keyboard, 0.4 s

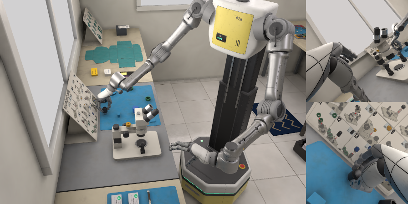R -313 1097 1416, 0 100 0, -95 0 -32, 25, tips 15 29 134, 26 69 135, 7 70 135, -11 44 69. L 139 963 892, -69 67 27, 62 74 -25, 104, tips 9 10 133, 25 -112 135, 6 -113 135, -11 -113 131. Base. Camera 1891, 0 59 81, 100 -1 0

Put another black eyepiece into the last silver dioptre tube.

R> r8 x15 thumb 0 2 0 index 0 -2 -1 middle -1 -3 -1 ring 0 0 -3
